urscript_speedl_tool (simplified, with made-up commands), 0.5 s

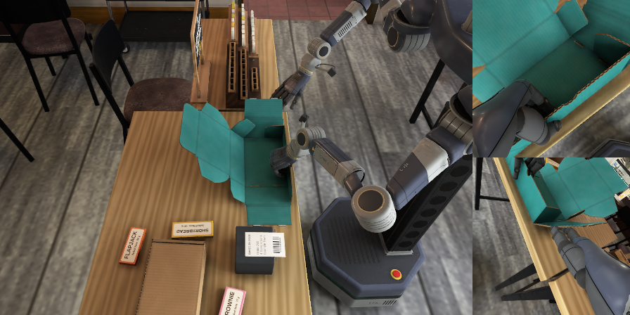R 234 993 1128, 0 100 1, -78 1 -63, 30, tips 55 104 75, 27 145 94, 4 153 102, -18 145 97, -40 122 85. L 176 1021 827, 28 95 17, 95 -25 -18, 0, tips 16 -33 123, 21 -46 124, 4 -45 124, -12 -43 120, -27 -49 109. Base. Camera 1843, 0 76 65, 100 0 0

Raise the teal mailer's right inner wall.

right: speedl(in_tool([-0.034, 0.047, -0.056, 0.00, 0.01, -0.68]), a=5)
right: rq_move(175)
right: set_thumb([0.000, 0.000, 0.000])
right: set_index([0.000, -0.006, 0.011])
right: set_middle([0.000, 0.000, 0.000])
right: set_ring([0.000, 0.000, 0.000])
right: set_little([0.000, 0.000, 0.000])
left: speedl(in_tool([0.000, 0.000, 0.000, 0.00, 0.00, 0.00]), a=5)
left: rq_move(255)
left: set_thumb([0.000, 0.000, 0.000])
left: set_index([0.000, 0.000, 0.000])
left: set_middle([0.000, 0.000, 0.000])
left: set_ring([0.000, 0.000, 0.000])
left: set_little([0.000, 0.000, 0.000])
set_base([0.000, 0.000, 0.000])
